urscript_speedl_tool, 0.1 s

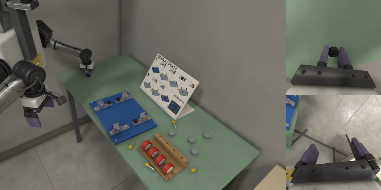R -335 580 573, 0 100 0, -12 0 -99, 94. L -367 981 1412, 0 100 1, -100 0 5, 27. Base. Camera 1052, 4 63 77, 100 -6 0

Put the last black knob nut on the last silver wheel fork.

speedl(in_tool([0.000, 0.000, 0.000, 0.00, 0.00, 0.00]), a=5) # right
rq_move(0) # right
speedl(in_tool([0.198, -0.197, -0.020, 0.01, 0.02, 1.22]), a=5) # left
rq_move(255) # left
set_base([0.000, 0.000, 0.00])
